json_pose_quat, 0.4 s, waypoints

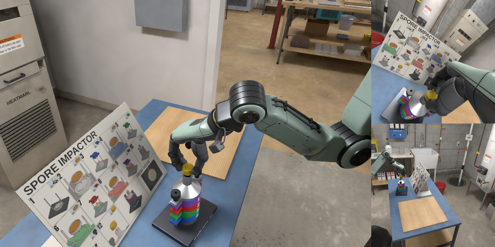R 267 439 1020, 0 -1 -100, 88 47 0, 23, tips 19 35 149, 31 76 150, 8 77 150, -13 51 67. Base. Camera -191 699 1520, 72 -39 -57, -46 -89 3
{"arm": {"position": [0.267, 0.439, 1.020], "rotation": [0.002, 0.514, 0.858, -0.003], "gripper": 0.023, "thumb": [0.019, 0.035, 0.149], "index": [0.031, 0.076, 0.150], "middle": [0.008, 0.077, 0.150], "ring": [-0.013, 0.051, 0.067]}, "base": [0.000, 0.000, 0.000]}

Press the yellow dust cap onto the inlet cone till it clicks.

{"arm": {"position": [0.267, 0.439, 1.014], "rotation": [0.000, 0.514, 0.858, -0.001], "gripper": 0.009, "thumb": [0.021, 0.058, 0.142], "index": [0.029, 0.064, 0.146], "middle": [0.007, 0.067, 0.146], "ring": [-0.013, 0.051, 0.068]}, "base": [0.000, 0.000, -0.001]}
